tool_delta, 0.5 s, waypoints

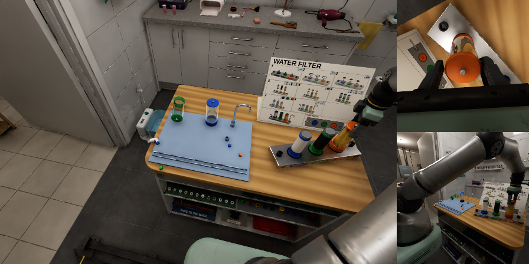R 593 559 487, 0 100 0, -52 0 -85, 67. Base. Camera 713, 0 77 64, 100 0 0

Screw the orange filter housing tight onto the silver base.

R500500500500500377500 B500500500
